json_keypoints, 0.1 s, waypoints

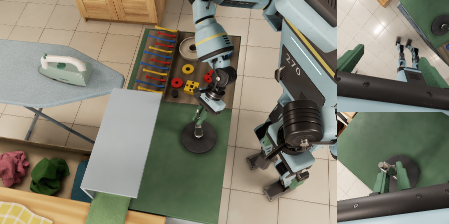R 470 -54 175, 58 17 -80, 28 -96 0, 15. L 402 312 520, 0 0 -100, 0 -100 0, 110. Base. Camera 698 519 1323, -10 -49 -87, -93 37 -10
{"right": {"points": [400.2, -74.0, 270.5, 464.9, -37.3, 174.6, 474.5, -70.9, 174.7]}, "left": {"points": [402.5, 312.0, 639.6, 402.4, 247.1, 519.6, 402.5, 377.1, 519.6]}, "base": [0.0, 0.0, 0.000]}

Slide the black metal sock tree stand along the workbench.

{"right": {"points": [397.6, -74.1, 274.6, 464.9, -44.6, 179.2, 470.5, -63.8, 179.3]}, "left": {"points": [400.6, 312.7, 639.5, 400.6, 247.7, 519.5, 400.6, 377.7, 519.5]}, "base": [-0.1, 0.1, 0.000]}
